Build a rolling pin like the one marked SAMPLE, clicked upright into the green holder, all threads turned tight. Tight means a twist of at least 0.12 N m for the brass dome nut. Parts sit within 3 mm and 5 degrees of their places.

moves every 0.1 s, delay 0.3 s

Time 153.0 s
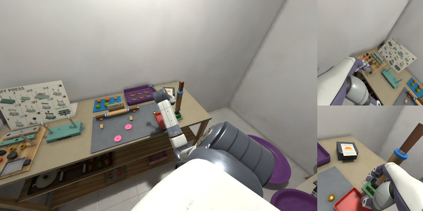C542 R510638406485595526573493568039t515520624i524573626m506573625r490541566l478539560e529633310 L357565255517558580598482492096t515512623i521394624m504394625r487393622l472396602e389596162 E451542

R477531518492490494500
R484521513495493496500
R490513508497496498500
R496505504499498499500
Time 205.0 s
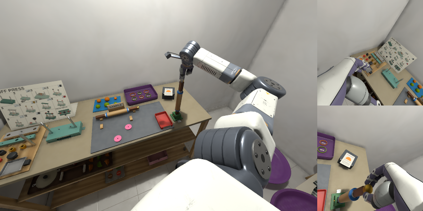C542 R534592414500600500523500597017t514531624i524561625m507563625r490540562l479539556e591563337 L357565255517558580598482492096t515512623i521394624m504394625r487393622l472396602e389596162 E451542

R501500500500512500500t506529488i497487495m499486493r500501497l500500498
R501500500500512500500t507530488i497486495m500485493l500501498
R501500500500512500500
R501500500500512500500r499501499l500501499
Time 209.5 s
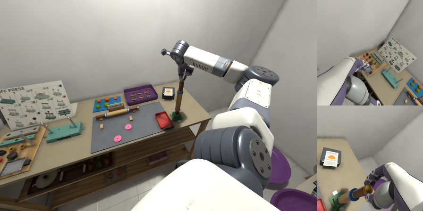C542 R534592414500600500562500579015t509531623i525559625m507564626r490542557l478541552e585556343 L357565255517558580598482492096t515512623i521394624m504394625r487393622l472396602e389596162 E451542

hold
R502500500499502500500t504528488m500483492
R502499497499510500500t492517493m501486494
R500498495500516500500t491509497i499489496m500488495
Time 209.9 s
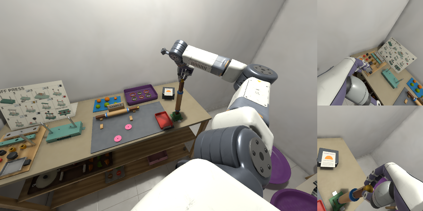C542 R534592414500600501565500576010t523535623i524558625m505563625r490543556l478542551e584554343 L357565255517558580598482492096t515512623i521394624m504394625r487393622l472396602e389596162 E451542

R498498494500513499500t491509496m500488495
Rt491510496i498488496
R498499495t491511495i497487495m500486494
Ri497486495
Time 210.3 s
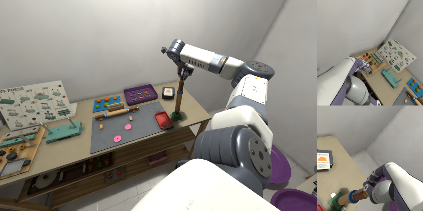C542 R535592414500600501576500565000t528551617i523556624m506558624r490543556l478542551e581552344 L357565255517558580598482492096t515512623i521394624m504394625r487393622l472396602e389596161 E451542

Rt494510495
Rt493502499i500493497m499492496r500499502l500499501
Rt490486504i501505499m499503499r500498506l500499503
Rt488474506i501513500m500511500r500498509l501497506
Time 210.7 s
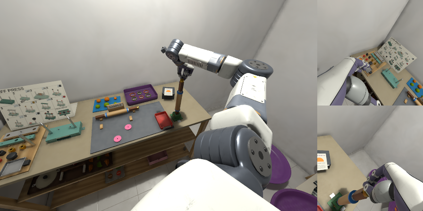C542 R535592414500600501578499563000t528551618i522556625m507558625r490543556l478542551e580551345 L357565255517558580598482492096t515512623i521394624m504394625r487393622l472396602e389596161 E451542

Rt487471507i501512501m500512501l501498507
Rt485468507m500509501r500500504
Rt485476503m499503501r500500502
Rt495495500
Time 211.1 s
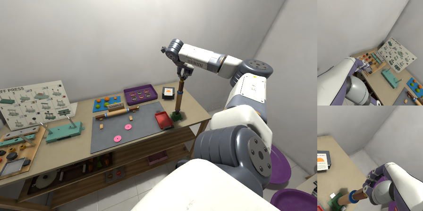C542 R534592414500600501578499563006t527544619i523565625m507565624r490540563l478539556e580551345 L357565255517558580598482492096t515512623i521394624m504394625r487393622l472396602e389596161 E451542

Rt501505500
Rt504508500
hold
hold
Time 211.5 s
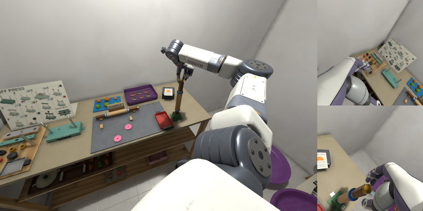C542 R534592414500600500578500563038t511517624i524569625m506570626r490540566l479539559e580551346 L357565255517558580598482492096t515512623i521394624m504394625r487393622l472396602e389596162 E451542

hold
hold
R500500501500499500500
R500500500500497500500
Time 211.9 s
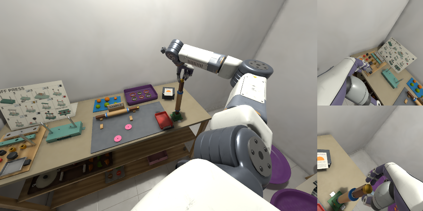C542 R535592414500600500578500563032t515524625i524569625m506570626r490540566l479539559e580551346 L357565255517558580598482492096t515512623i521394624m504394625r487393622l472396602e389596162 E451542

R501500500500493501500
R501500500500485501500
R501500500500476500500
R501500500500469500500
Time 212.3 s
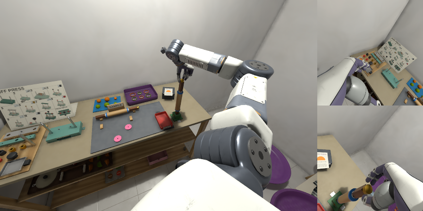C542 R535592414500600500576500565031t515524625i524569625m506570626r490540566l479539559e580552346 L357565255517558580598482492096t515512623i521394624m504394625r487393622l472396602e389596162 E451542

R500500500500465500500t500505500i500495500m500494500e519525481
R500500499500466500500
R500500500500472501500t500505500i500494500m500494500
R500500500500483500500t500505500i500494500m500494500
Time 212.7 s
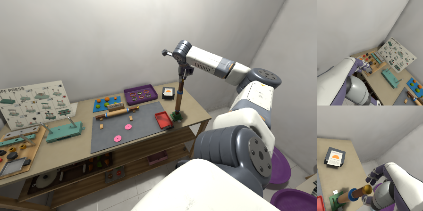C542 R535592414500600500552500586031t515524625i524569625m506570626r490540566l479539559e587557341 L357565255517558580598482492096t515512623i521394624m504394625r487393622l472396602e389596162 E451542

R500500500t500500499i500494500m500494500
Rt500502499i500498499m500498499
R500501500t501514496i499494498m500494497r500500499l500501499
R500501500500502501500t502526492i498490496m500490495r500500497l501500498
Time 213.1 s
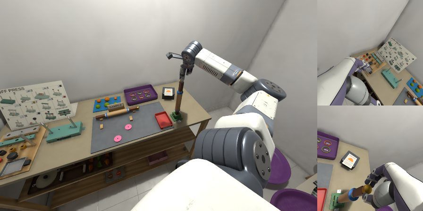C542 R535592414500600500514500599020t515528625i524563626m506563626r490540566l479539559e592565336 L357565255517558580598482492096t515512623i521394624m504394625r487393622l472396602e389596162 E451542

R500500499500505500500t503533487i497486494m499486493l501500497
R500500500500508500500r500500497l501501497
R500500501500510500500i497485495m499485493r500500497l501500497
R501500501500512500500r500500497l500500498
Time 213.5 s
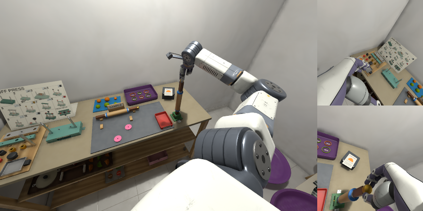C542 R535592414499600500515500599017t515530624i524561625m506562626r490541564l479539558e592565335 L357565255517558580598482492096t515512623i521394624m504394625r487393622l472396602e389596162 E451542

R501500500500512500500t506530488r500500497l500500498
hold
Rt508531487m501484492r500501497l500501498
R501500500500501500500
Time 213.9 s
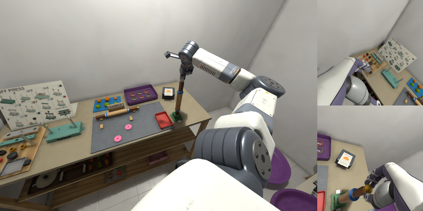C542 R535592414499600500530500595016t512530624i524560625m505562625r490540560l479539554e591563337 L357565255517558580598482492096t515512623i521394624m504394625r487393622l472396602e389596162 E451542

hold
Rt509531487r500501499l500501499
R500500500500502500500
R500500500500510500500
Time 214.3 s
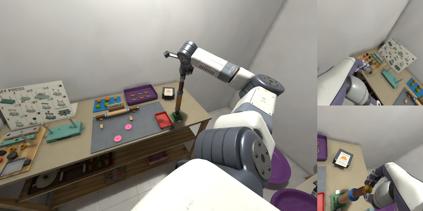C542 R535592414499600500534500594016t512530624i524560625m506562625r490541557l479540552e590562338 L357565255517558580598482492096t515512623i521394624m504394625r487393622l472396602e389596162 E451542

R500500500500517500500i497485494r499501499l500501499
R500500501500513499500
Rt511531487
hold
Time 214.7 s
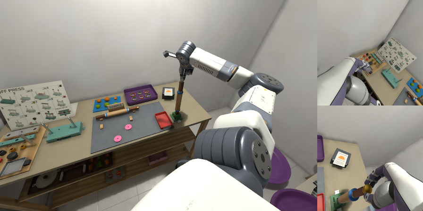C542 R535592414499600501542500591016t511530624i524560625m507562626r490542557l478541551e589561339 L357565255517558580598482492096t515512623i521394624m504394625r487393622l472396602e389596162 E451542

hold
hold
R501500500499511501500t511531487
R501500500500519501500
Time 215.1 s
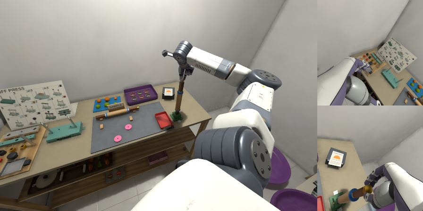C542 R535592414500600501549499587016t512530624i524559625m507563626r490543556l478542551e587558340 L357565255517558580598482492096t515512623i521394624m504394625r487393622l472396602e389596162 E451542

R501500500500514500500
hold
hold
Rt500528488i497488495m498482491
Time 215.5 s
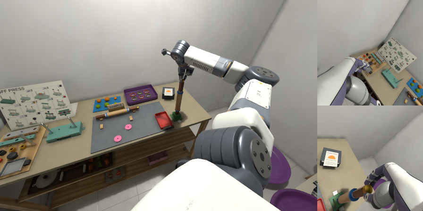C542 R535592414499600501562500578016t513530624i524559625m507563626r490543556l478542551e585556342 L357565255517558580598482492096t515512623i521394624m504394625r487393622l472396602e389596162 E451542

Rt494515493i498491496m499487494
Rt493500500i500498498m500496497r500500502l500499501
Rt490483505i501510501m501508501r500499504l501498505
Rt488470508i501517502m500516502r500499506l501498506
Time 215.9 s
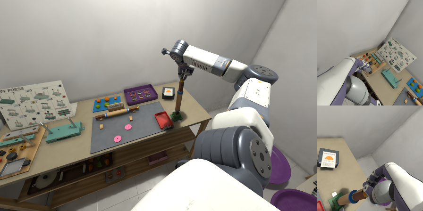C542 R535593414499600500564500577000t528550617i522555624m505557623r490543556l478542551e584555342 L357565255517558580598482492096t515512623i521394624m504394625r487393622l472396602e389596161 E451542

Rt487467508i501516502m500516502r500499504l501498507
Rt485466506m500510501
Rt490482500i500503500r500500502
R500501501t498498500r500500502
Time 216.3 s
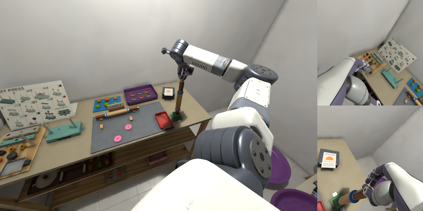C542 R535591414499600501564500577017t525537621i524569625m506569625r490541561l479540556e584555343 L357565255517558580598482492096t515512623i521394624m504394625r487393622l472396602e390596162 E451542

Rt502505500r500500502
Rt503506500m500499500r500500502
R499498499
R500494499r500499501
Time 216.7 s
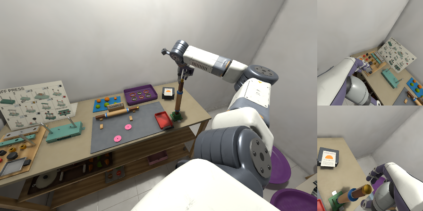C542 R535592414499600500564500577047t512513624i524574626m506575625r490541564l479539559e584555343 L357565255517558580598482492096t515512623i521394624m504394625r487393622l472396602e389596162 E451542

R501489499t500501500r500499501
R502483496501501501500
R502480491503501503500
R504482480506502506500
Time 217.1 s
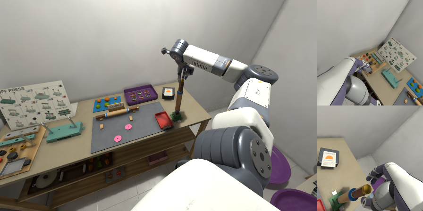C542 R535591414499600500564500577041t515519624i524574626m506574625r490541566l479539559e584555343 L357565255517558580598482492096t515512623i521394624m504394625r487393622l472396602e389596162 E451542

R507485470508503509500e518526482
R509490463510504511500e521536476
R509493460511504512500
R509494458512504513500
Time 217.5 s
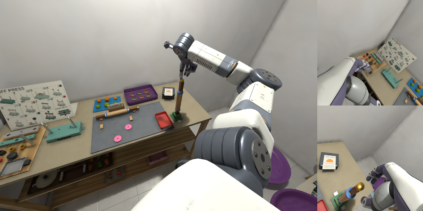C542 R536584409495600505565499576040t515519624i524574625m506574625r490540566l479539559e587558340 L357565255517558580598482492096t515512623i521394624m504394625r487393622l472396602e389596162 E451542

R509494459511504512500e521527465
R508495462510504511500e519518466
R506496469508503509500e515512471
R504497479505502507500e510509479
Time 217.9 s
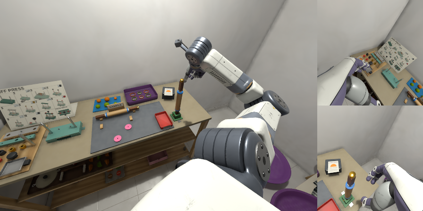C542 R539579391476594524570499571040t515519624i524574625m506574625r490540566l479539559e596573329 L357565255517558580598482492096t515512623i521394624m504394625r487393622l472396602e389596162 E451542

R502499488503501504500e505504487
R501500495e503501493
hold
hold
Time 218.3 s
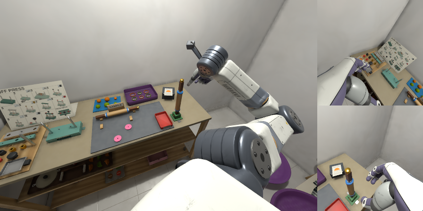C542 R541577380467587536573500568040t515519624i524574625m506574625r490540566l479539559e602580317 L357565255517558580598482492096t515512623i521394624m504394625r487393622l472396602e389596162 E451542

hold
hold
hold
hold
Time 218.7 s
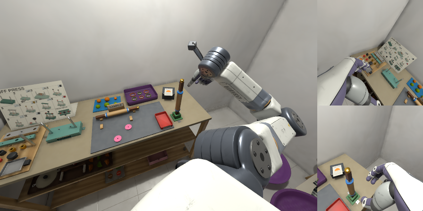C542 R541577379466587536573500568040t515519624i524574625m506574625r490540566l479539559e603580315 L357565255517558580598482492096t515512623i521394624m504394625r487393622l472396602e389596162 E451542

hold
hold
hold
hold
